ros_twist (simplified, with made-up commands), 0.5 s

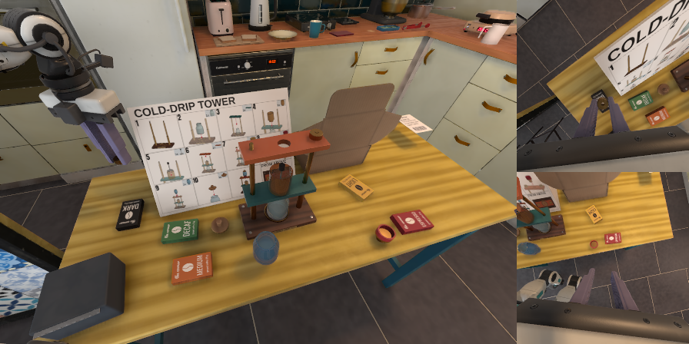R 344 -339 293, 21 2 -98, 7 -100 0, 39. L 479 403 180, 0 0 -100, -5 -100 0, 25. Base. Head 8 46. Camera 150 11 523, 69 10 -72, 14 -99 0

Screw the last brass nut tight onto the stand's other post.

right_twist: {linear: {x: 0.000, y: 0.000, z: 0.000}, angular: {x: 0.00, y: 0.00, z: 0.00}}
right_gripper: {position: 0.039}
left_twist: {linear: {x: -0.036, y: -0.200, z: 0.104}, angular: {x: 0.01, y: -0.01, z: 1.06}}
left_gripper: {position: 0.020}
cmd_vel: {linear: {x: 0.000, y: 0.000}, angular: {z: 0.000}}
head: {pan: 0.00, tilt: 0.00}
